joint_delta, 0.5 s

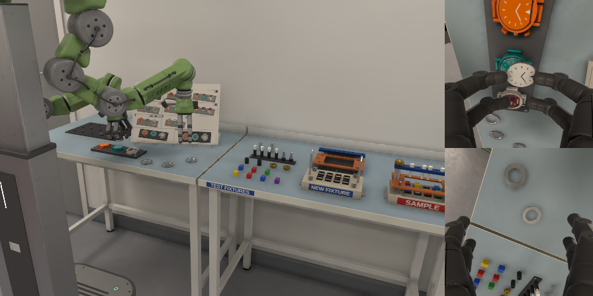R joints 30 -36 76 71 122 145 65, 372 -367 135, 0 0 -100, 89 46 0, 126, tips 18 -74 147, 18 74 147, -18 74 147, -18 -74 147. L joints -31 -8 30 86 139 136 -13, 387 -34 53, -7 -15 -99, 100 6 -8, 29, tips 18 24 131, 18 -21 131, -18 -18 129, -18 18 130. Torso joints 764. Base. Camera -878 -1041 612, 87 35 -36, 38 -92 1

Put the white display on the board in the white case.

R500499500501500500500500 L413554427495633343641485t500497499i500504499m500502500r500499500 B500500500
